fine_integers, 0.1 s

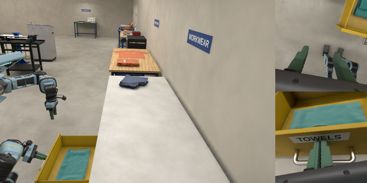R 433 -2 736, 84 12 -52, 15 -99 1, 3. L 414 270 881, 0 1 -100, 0 -100 -1, 54. Base. Camera 874 -981 1614, 10 91 -39, 99 -9 5
43299,-182,73592,-26786,-2058,-14973,304,41392,26964,88137,-31302,40,43,5388,0,0,0

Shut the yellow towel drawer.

46201,-364,73394,-26817,-2051,-14957,652,41471,26944,88058,-31304,43,61,5388,-3,2,0
